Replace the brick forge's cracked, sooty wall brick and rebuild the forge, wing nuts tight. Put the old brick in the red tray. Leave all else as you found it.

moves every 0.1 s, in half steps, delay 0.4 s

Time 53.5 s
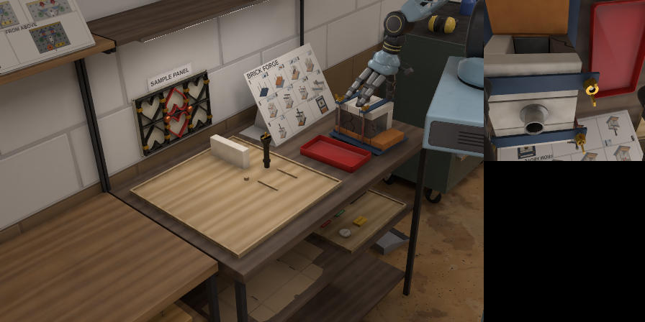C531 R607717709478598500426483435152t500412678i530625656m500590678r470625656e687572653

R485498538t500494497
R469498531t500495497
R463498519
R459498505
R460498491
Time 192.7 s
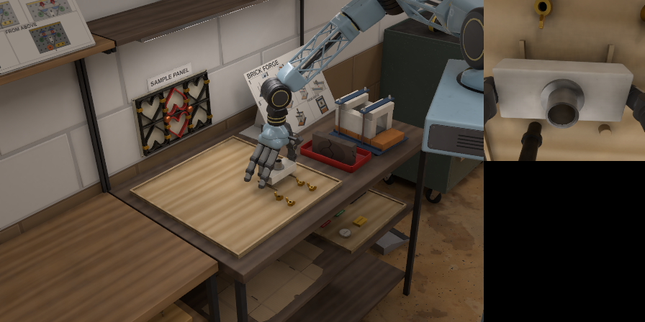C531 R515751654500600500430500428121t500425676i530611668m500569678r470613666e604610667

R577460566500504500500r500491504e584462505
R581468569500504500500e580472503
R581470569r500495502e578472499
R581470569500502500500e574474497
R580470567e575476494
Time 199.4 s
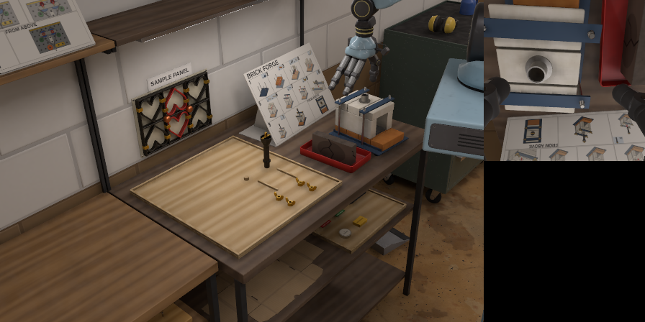C531 R593706717500600500425500434106t500432676i530620661m500560678r470625657e675579660

R441540416498496501500t500509500m500489485e458514515
R443538417t500509500m500490487e458516515
R443540417498496501500t500509496m500490492e458518515
R443540417t500510491m500490497e449520515
R442538418498496501500t500511486m500494499e446524515
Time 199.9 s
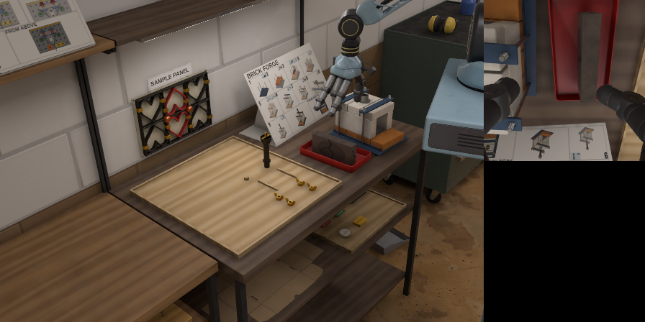C531 R575716692499600499427499432074t500443676i530620661m500540670r470625657e664580664

R442538418t500511485m500495500e446530515
R443540417499498503500t500511489e445532513
R442540418498496504500t500509494e440532511
R441540416t500507498e434536510
R442538418498496501500t500506500e431540507
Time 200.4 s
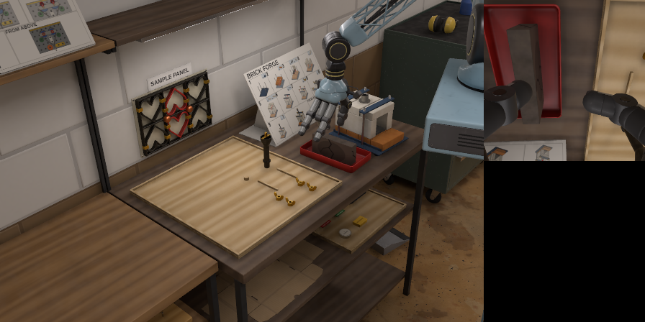C531 R561726672499600498429498430047t500457669i530620661m500527660r470625657e652584667

R443538417t500494503m500497499e434544505
R443538417499496503500t500503501m500499500e432548502
R443540417m500501500e428544500
R442540418498496501500m500501500e426548496
R442538418e425550494
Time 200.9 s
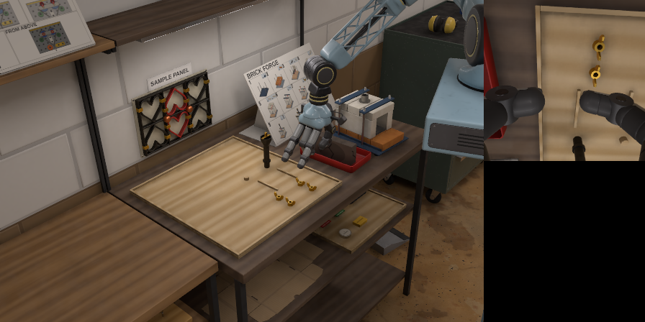C531 R545737649498600497431496428031t500470657i530620661m500525660r470625657e634594670

R448536426499498503500
R457532437499498503500e443540489
R472532456e460538491
R482526476e478528494
R491514489e492514498
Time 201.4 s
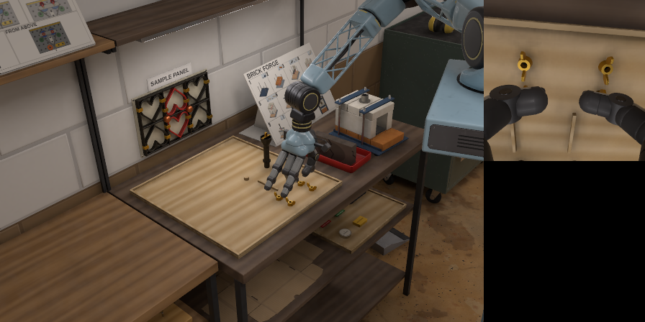C531 R530748627497600496433495426029t500472658i530620661m500524660r470625657e614607669

Re500504500
hold
hold
R498516501500502500500
R498532501500504500500
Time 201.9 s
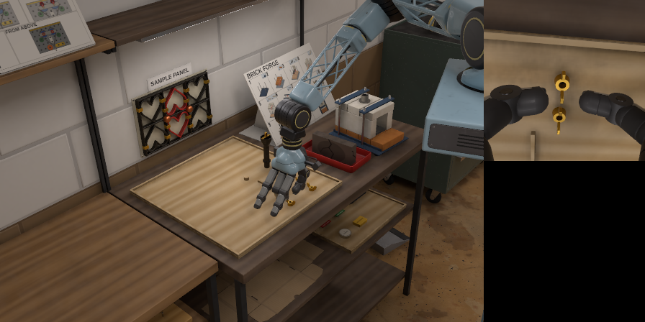C531 R522755616496600496434494425028t500473658i530620661m500524660r470625657e604615667

R498538501e498532497
R500534500
R500520500
R500506500
hold
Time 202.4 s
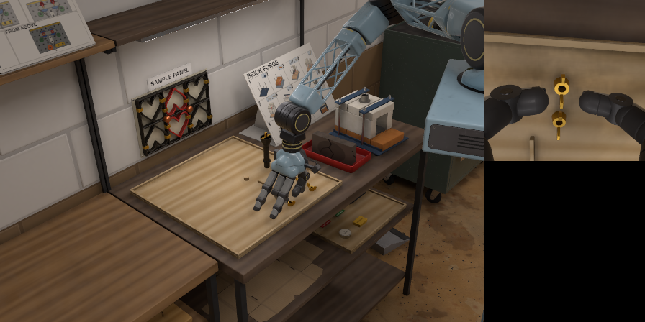C531 R522759616496600495433494426028t500473658i530620661m500524660r470625657e603618666

hold
Rt500502500m500497500
Rt500503500m500495500
hold
Rt500504500m500495500
Rm500495500
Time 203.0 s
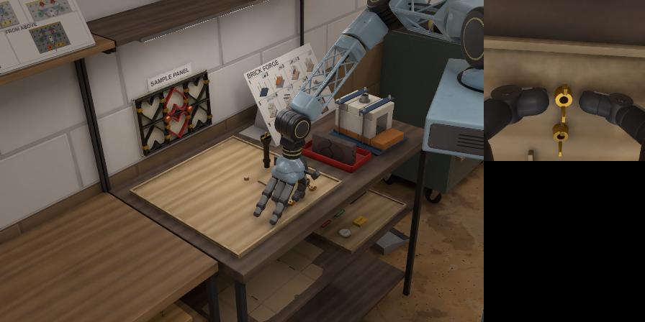C531 R522763616496600496432494426028t500473657i530620661m500524660r470625657e602622666

Rt500503500m500495500
Rt500503500m500495500
Rt500504500m500495500
Rt500499500m500499500
Rt500500499i500504497m500497498r500499501
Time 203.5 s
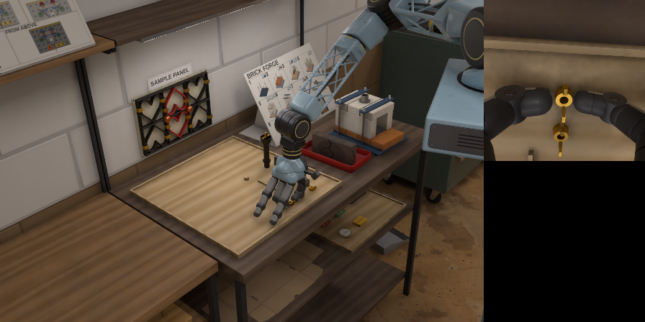C531 R522763616496600496433494426018t500477657i530620661m500518660r470625657e603622666

Rt500501499i500499500m500496497r500495505
Rt500502499i500496503r500492507
R500494500t500503499i500492506m500495498r500492507
R500480500i500492506r500492506
R501462502i500492506r500494505e510472506
R506446506t500504499i500492505e518460508
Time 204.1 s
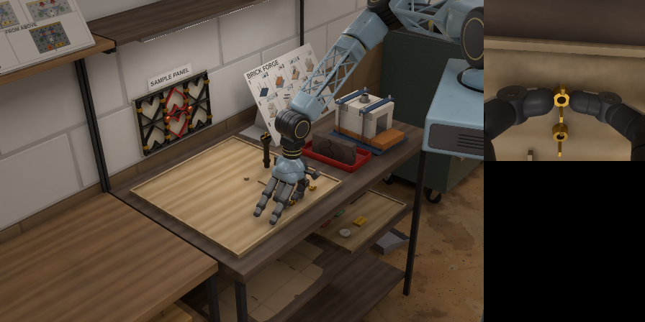C531 R522763616496600496433494426013t500478657i530621660m500514660r470624658e603622666

R522436522500502500500i500493505r500495503e536446511
R542434545e559436515
R559442563i500495503
R568456574499502498500i500499500r500495503e587450510
R571468579499504498500r500494503e592458507
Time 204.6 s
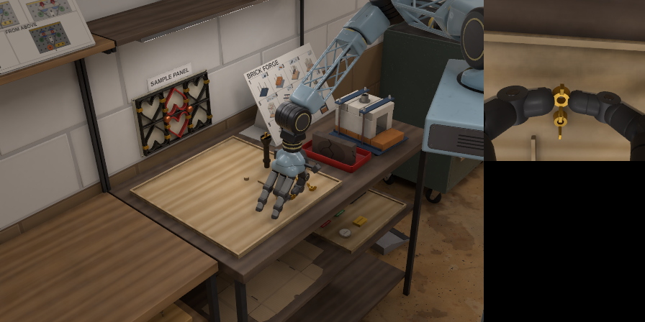C531 R523756617496600496433494426012t500479657i530610669m500514660r470613667e605616667

R573472580i500499500e592458503
R573474580500502500500i500496502r500496502e584458498
R573474580r500497502e579460494
R572472581500504500500e577462490
R572472581e578466488
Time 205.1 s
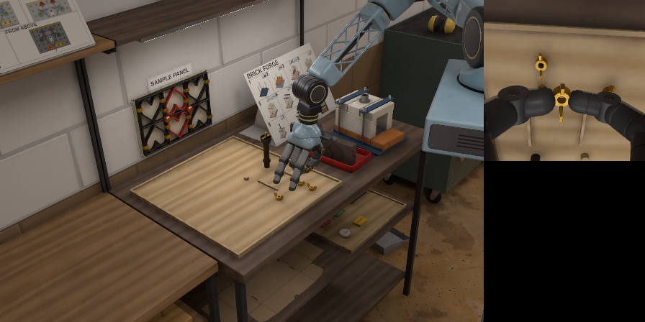C531 R538742634496600496431494428012t500479658i530604672m500514660r470606671e625600670

R573474580e574468485
R573472580501502497500e569470484
R572472578501504497500e566478483
R572472578e565478481
R573474580500502500500e564482479
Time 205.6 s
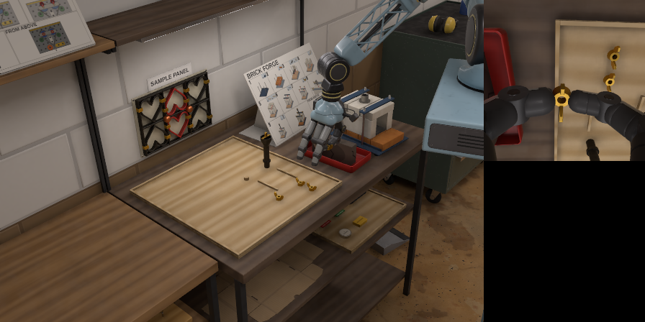C531 R558734656495600496430493429012t500479658i530601673m500514660r470601674e649590668

R572474581500504500500e562486479
R572474581e557488479
R572472578e553490479
R572472578502502499500e548492479
R573472580502504499500e546500480
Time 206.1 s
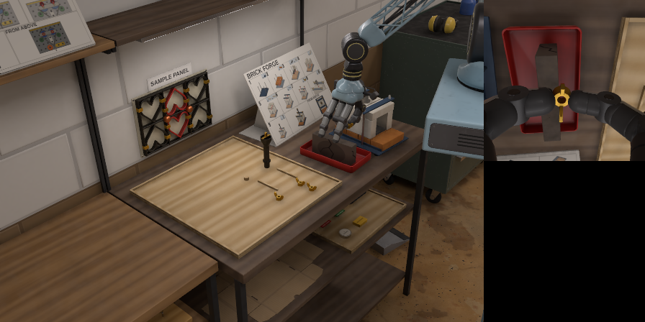C531 R578727678496600496428494431012t500479658i530601674m500514660r470600674e668583663

R573474580
R571474579500502500500
R571472579500502500500e529502486
R573472580502504499500e528510489
R570482575e521514493
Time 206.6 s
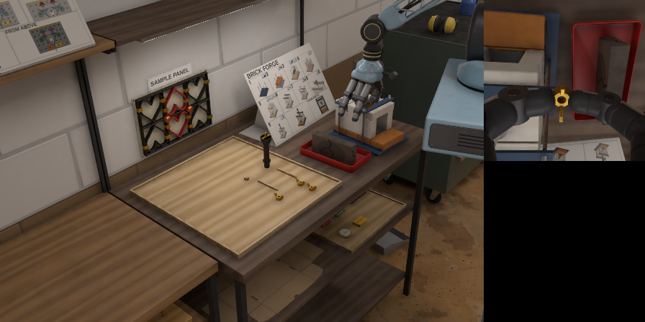C531 R598719700496600496426494433012t500479658i530601674m500514660r470600674e682582658

R561496566e514520497
R541514548500502500500e505526501
R521528525e499526505
R507526508e498516504
Re498508504
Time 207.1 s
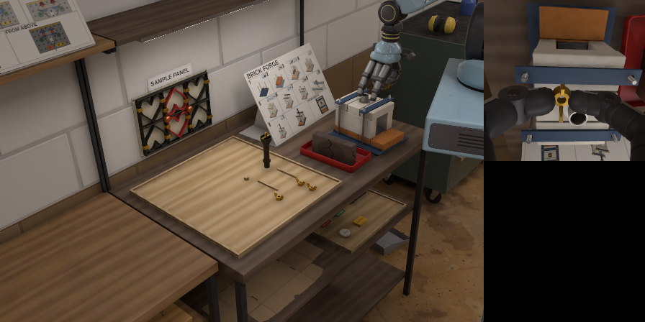C531 R619712724495600496425494434012t500479658i530601674m500514660r470600674e691585654

hold
R499500498502500499500
hold
hold
R500510500
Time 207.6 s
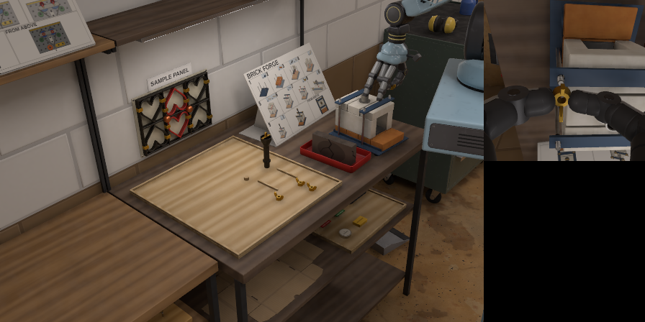C531 R623717729495600496424493435012t500479658i530601674m500514660r470600674e691590655

R500522500
R498526501
R497522499
R499518498
R502516499
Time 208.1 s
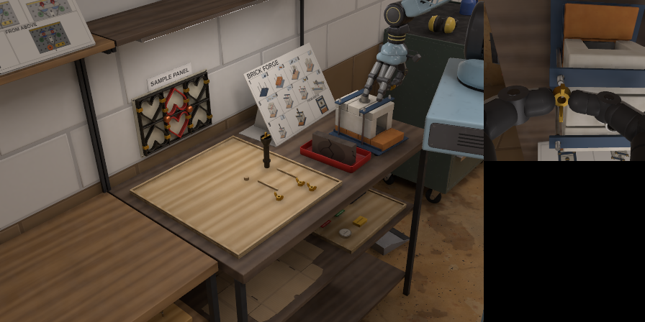C531 R623718729495600496424494435012t500479658i530601674m500514660r470600674e691590655

R500514500
R500512500
R500506500
hold
hold
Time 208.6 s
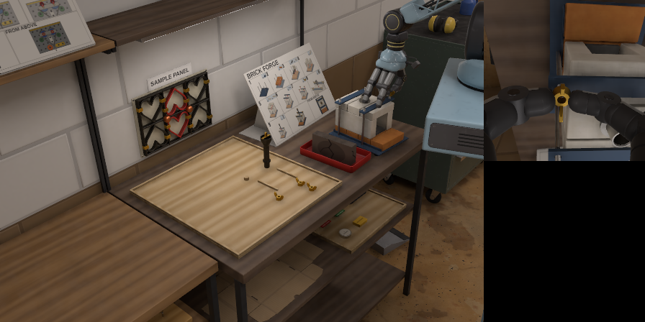C531 R623724729495600496424494435012t500479658i530601674m500514660r470600674e689593656

Rt500502499m500497499
R499502498t500500501m500499500
Rt500499500m500501500
hold
Rt500498500m500501500
Rm500502500
Rt500494500i500502499m500506500r500502499
Rt500491501i500512493m500510500r500513492
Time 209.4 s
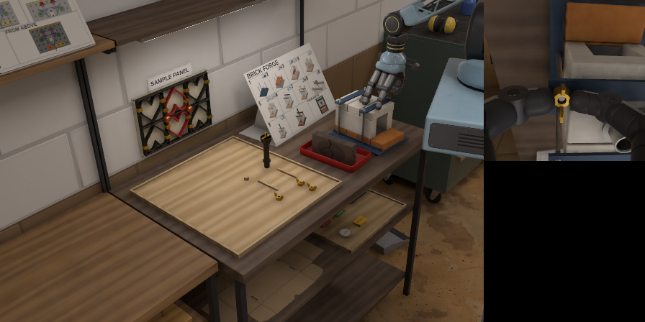C531 R623726729495600496424494435013t500478658i530601674m500515660r470600674e689594657

Rt500493500i500516490m500508500r500516490
Rt500498500i500516489r500516489
Rt500502500i500513490m500501500r500513490
Ri500509493r500509492
R500490500i500506495r500506495e505500497
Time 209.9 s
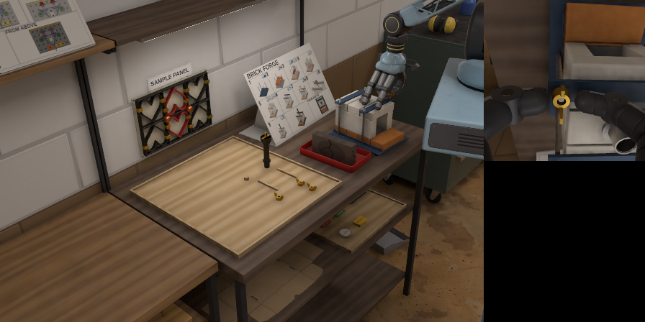C531 R623726729495600496424494435027t500472658i530607670m500522660r470606671e689594657

R500474500r500504497
R499454498i500501499
R497436495i500503497
R482436480e506456490
R460450463e497462495
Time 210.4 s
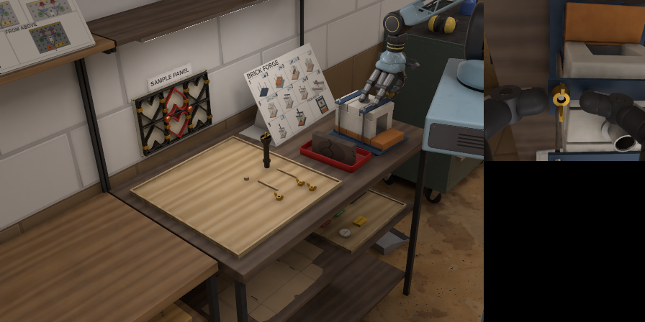C531 R623725729495600496424494435029t500473658i530624658m500525660r470623658e689594656

R440476444e487470501
R427500433e478476506
R425516430498498501500e472488511
R425524430e465494515
R425528430498498501500e463500516
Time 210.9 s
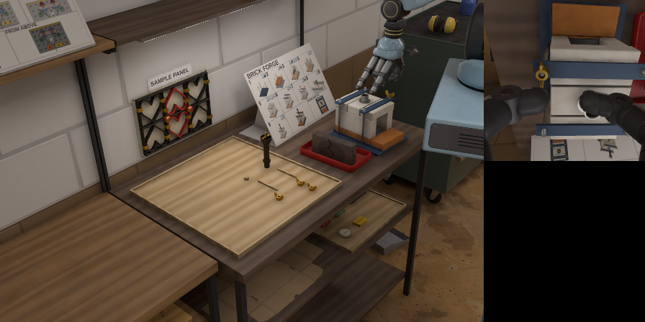C531 R617710723495600497424494435029t500473658i530622659m500525660r470624658e690583654

R425528430500498500500e460504518
R425528430500498500500e458506519
R425528430e452506521
R425528430498498501500e449508520
R425528430e445510520
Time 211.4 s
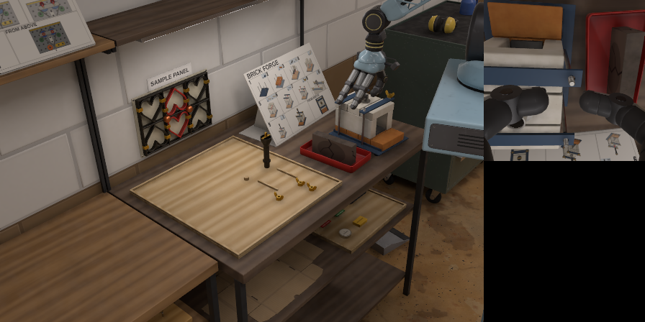C531 R597716704496600496425494434029t500473658i530622659m500525660r470624658e682580657

R427528429e440512520
R425528430e442516519
R425528430500498500500e435518519
R425528430e434518517
R425526430e428522516
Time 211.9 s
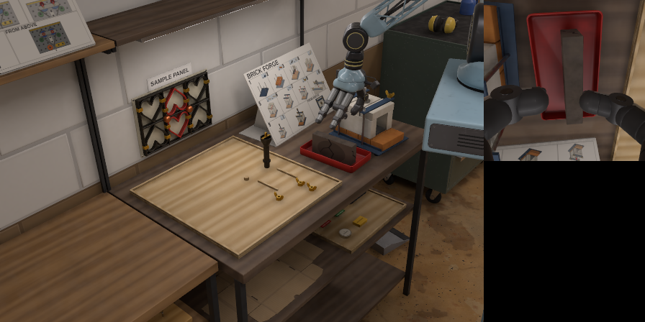C531 R577724685496600496426494433029t500473658i530622659m500525660r470624658e668581663

R427528429498498501500e427528514
R426528432e424528511
R426528432501498502500e424530509
R425526430e425530506
R425526430e419534503
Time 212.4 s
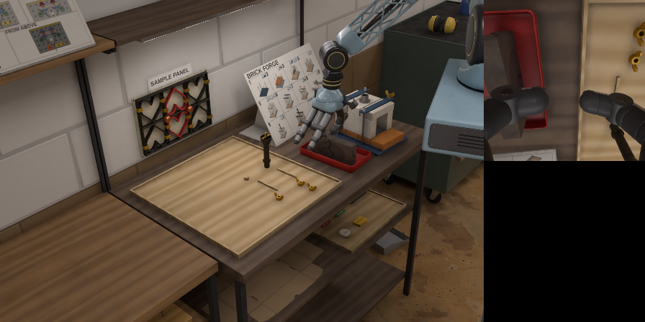C531 R556731665496600496426494433029t500473658i530622659m500525660r470624658e649586668

R425528430500498500500e422536501
R425528430e420538497
R425528430e415536493
R427530429501498502500e415538489
R434536437e426542487
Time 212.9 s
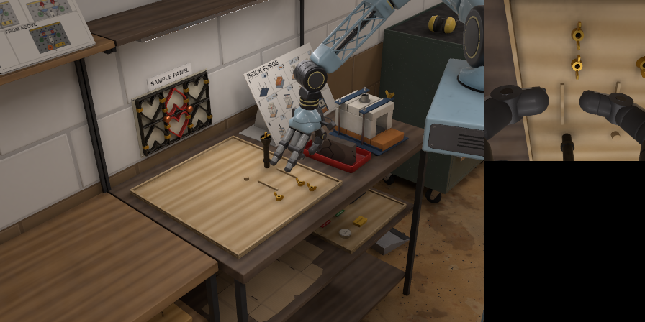C531 R536739646496600496427494432029t500473658i530622659m500525660r470624658e628594670

R445542448
R464542465498498501500
R483540482e477538492
R494526494
hold
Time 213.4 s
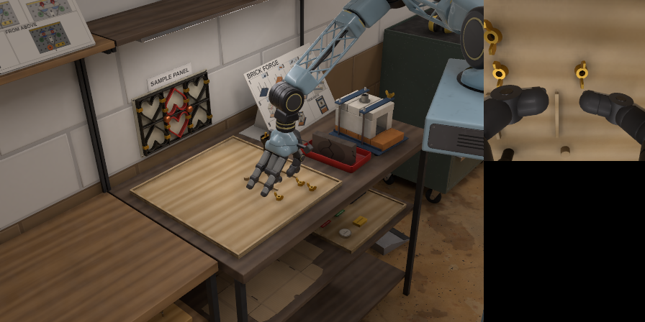C531 R517748628496600496428495431029t500473658i530622659m500525660r470624658e605605667

hold
hold
hold
R500516500500498500500
R500532500500496500500
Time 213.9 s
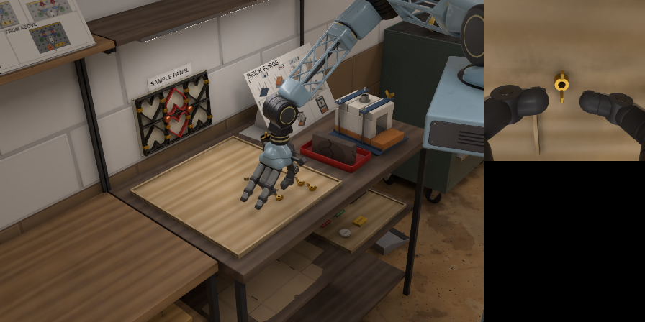C531 R513755625496600496429494430029t500473658i530622659m500525660r470624658e598613665

R500538500500496500500
R500534500e495530496
R500520500
hold
hold
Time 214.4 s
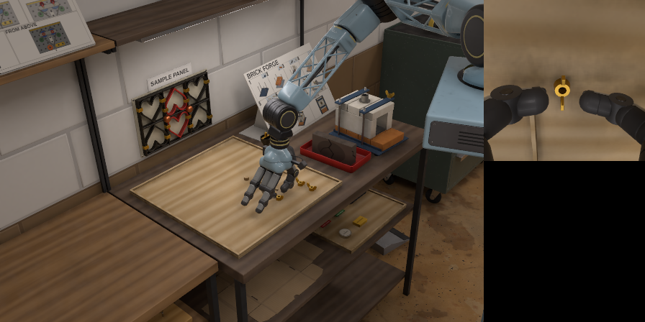C531 R513760625496600495430494429029t500473658i530622659m500525660r470624658e597615665

hold
Rt500503500i500502498m500496500
Rt500504500m500495500
Rt500504500m500495500
Rt500504500m500495500
Rm500495500
Rt500503500m500495500
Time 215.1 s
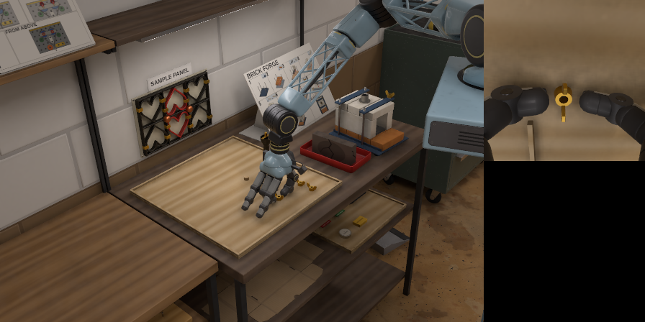C531 R513763625496600496430494428027t500474658i530622659m500524660r470624658e596619664

Rt500503500m500495500
Rt500504500m500495500
Rt500500499m500498499
Rt500501499i500500499m500496497r500498502
R499494498i500496503m500495496r500494505
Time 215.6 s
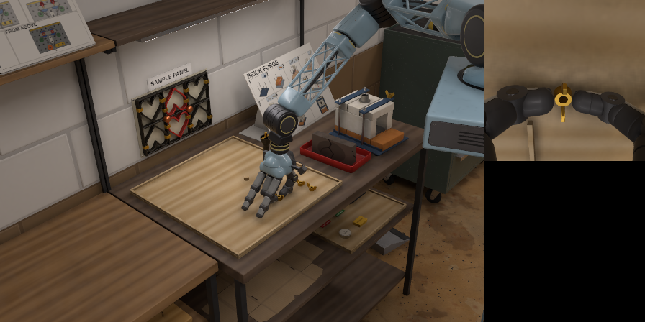C531 R513763625496600496430494428015t500478658i530621660m500516660r470624658e596619664

R500482500t500503499i500494505m500494497r500491507
R503468505i500496503m500496499r500492507
R510454513t500502499m500497499r500494505e521466509
R523446528i500501499r500495503e537456513
R540450553i500501499r500499500e556452517
R553460573500502500500i500499500m500497499r500502499e572458517
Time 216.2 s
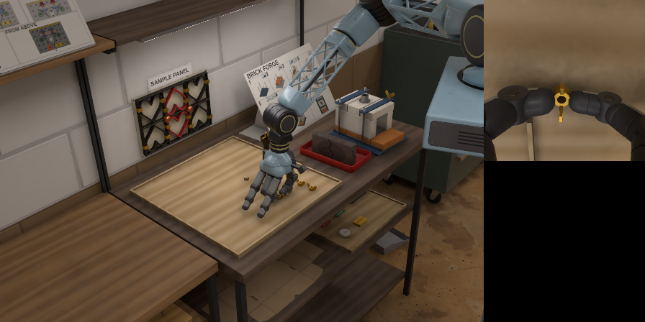C531 R513761625496600496430494428012t500479658i530614666m500514660r470617664e597615665

R560466581t500502499r500498501
R561472583i500497502e570466510
R560474581499502498500i500497502r500498501e574472508
R560472581t500503499i500496502m500496498r500498501e575474506
R561470583502502499500i500496503m500495498r500497502e575472503
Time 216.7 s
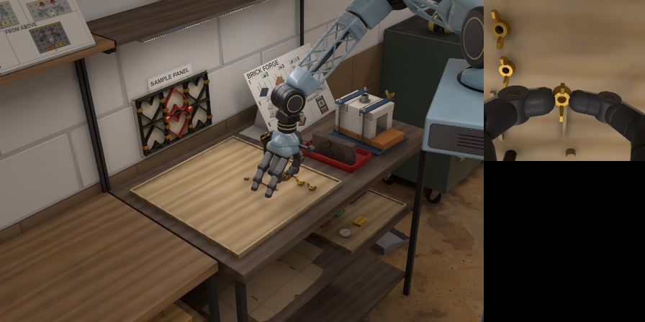C531 R521749636495600496430494429012t500479658i530614666m500514660r470613666e609606668

R561472583502502499500t500504499i500495503r500495503e572476500
R561472583500502500500i500494503m500494497r500494504e568476498
R559472584500502500500i500495503r500494503e564476496
R560472581i500496502r500495503e559480494
R560470581500502500500i500497502r500496502e556484493
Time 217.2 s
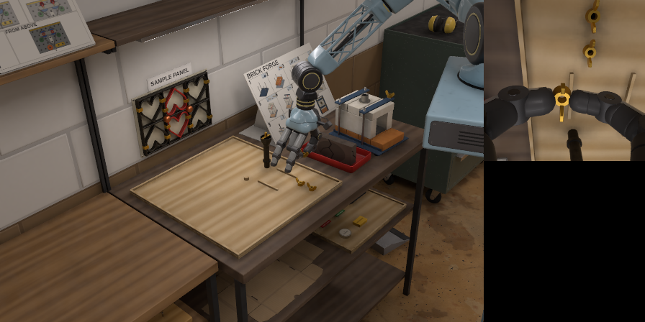C531 R538741658496600496429494430012t500479658i530609669m500514660r470609668e629597670

R561470583e558490492
R561472583501502497500e551492492
R560474581501504497500e548494491
R558472582e545492490
R561472583500502500500e539496492
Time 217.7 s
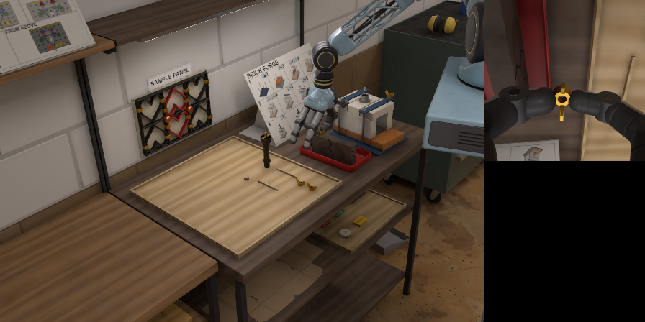C531 R554733681495600496428493431011t500480658i530602673m500514660r470602673e647592669

R561472583m500495498e541500491
R560472581e536500491
R560472581502502499500t500503498e530502492
R560472581502504499500e524502493
R561472583e519502494
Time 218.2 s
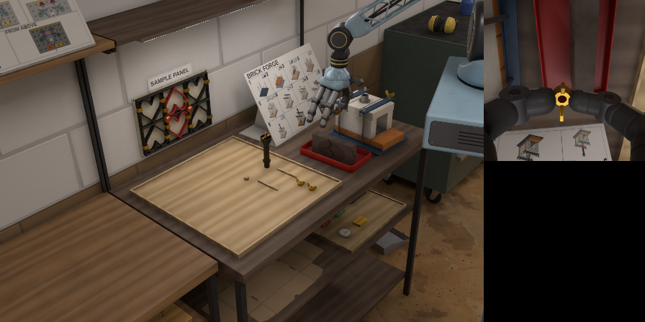C531 R571726704496600496427494432011t500480658i530601674m500514660r470601673e660590667

R559470584t500502499i500501499m500496498r500501499e514508497
R560472581502502499500t500503499i500503498m500495498r500503498e509510500
R560472581e506510499
R557482576t500503498i500501500m500494497r500501500e499520503
R548498564500502500500i500499501r500499501
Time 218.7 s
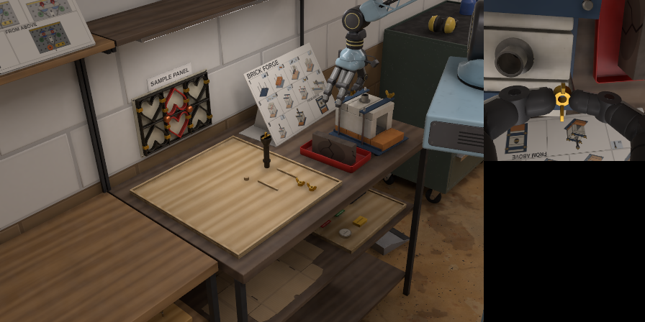C531 R589717729495600496425494434011t500480658i530601674m500514661r470601673e669593665

R533514546i500498501r500498501
R516526523i500498501r500498501
R504526507
Rm500495498
Rt500502499i500503498m500497499r500503499
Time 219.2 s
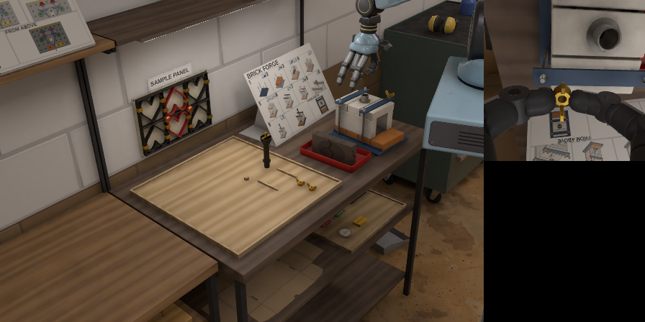C531 R603713747495600495425493435011t500480658i530603672m500514661r470603672e669597665

R499498498502500499500i500505497r500505497
R499500498i500507496r500506496
Ri500506497m500496498r500505497
R500506500
R498516501i500502498r500503498
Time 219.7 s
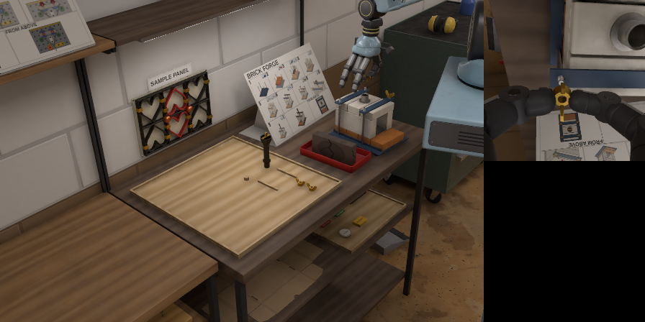C531 R605717751495600496424494435012t500480658i530601673m500514661r470602673e667601666

R496524500
R496524500
R500520500e500518500
R502516499
R502514499
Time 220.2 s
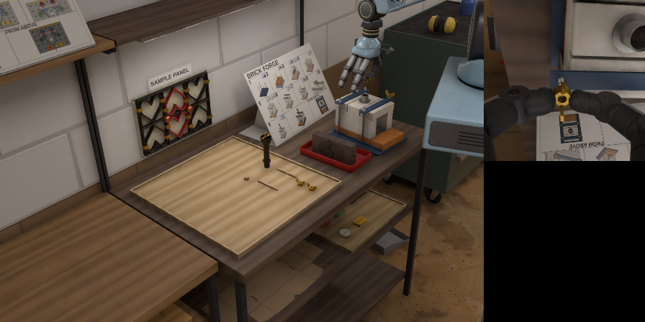C531 R605719751496600496424494435012t500480658i530609669m500514661r470609669e667601666

R500514500
R499510498
R499504498
hold
hold
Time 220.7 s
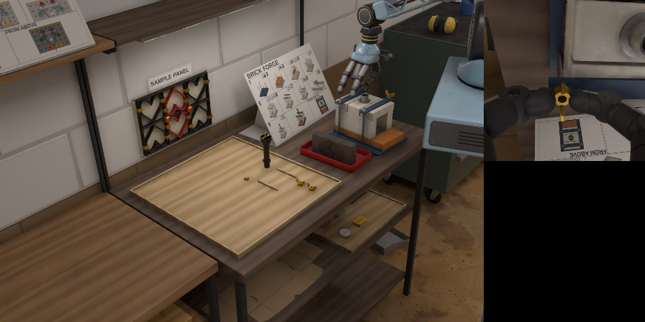C531 R604724751496600496424494435012t500480658i530609668m500514661r470610668e666606666

Rt500501499m500498499
Rt500501500m500500501
Rt500499500m500501500
hold
Rt500498500m500501500
Rt500498500m500502500
Rt500494500i500501499m500506500r500501499
Rt500492500i500508495m500509499r500508495
Ri500511492r500510493
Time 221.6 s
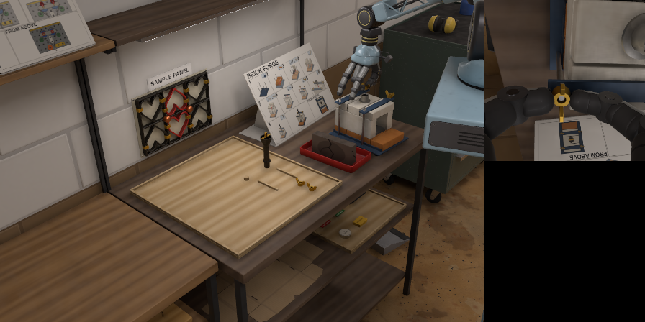C531 R604726751496600496424494435014t500478658i530609668m500515661r470610668e665606666

Rt500498500i500512492r500511492
Rt500502500r500508494
Ri500505496r500506495
R500490500
R500474500
R499452498r500503497
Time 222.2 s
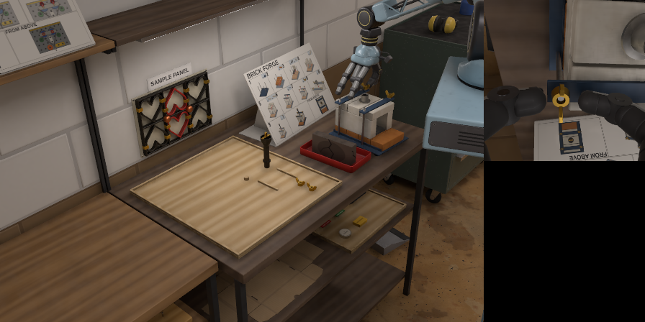C531 R604726751496600496424494435030t500470658i530619661m500524660r470618662e665606666

R498434492i500501499e518456492
R486434476e519456494
R471454450
R461482428500498500500
R453506414498496501500e512470493
